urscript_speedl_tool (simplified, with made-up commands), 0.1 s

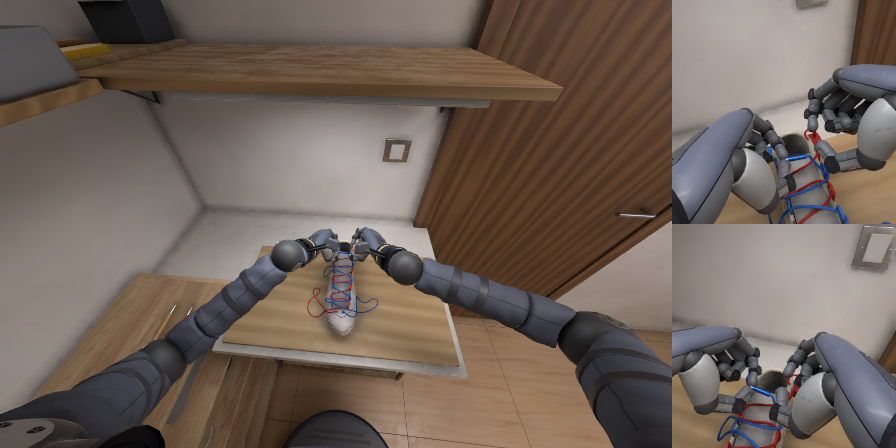R 46 527 430, -54 79 27, 14 -23 96, 6, tips 18 32 107, 18 62 108, 7 43 74, -10 40 66, -22 39 59. L 7 548 431, 50 86 11, -5 16 -99, 0, tips 17 -37 106, 19 -52 108, 6 -44 67, -10 -41 59, -21 -41 53. Base. Camera 1560, 0 70 71, 100 0 0

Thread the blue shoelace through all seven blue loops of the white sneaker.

right: speedl(in_tool([0.009, 0.016, 0.014, -0.17, -0.50, -0.25]), a=5)
right: rq_move(241)
right: set_thumb([0.000, 0.000, 0.000])
right: set_index([0.000, 0.000, 0.000])
right: set_middle([0.000, 0.000, 0.000])
right: set_ring([0.000, 0.000, 0.000])
right: set_little([0.000, 0.000, 0.000])
left: speedl(in_tool([0.003, -0.024, -0.002, -0.16, 0.72, -0.24]), a=5)
left: rq_move(255)
left: set_thumb([0.000, 0.000, 0.000])
left: set_index([0.000, 0.000, 0.000])
left: set_middle([0.000, 0.000, 0.000])
left: set_ring([0.000, 0.000, 0.000])
left: set_little([0.000, 0.000, 0.000])
set_base([0.000, 0.000, 0.00])
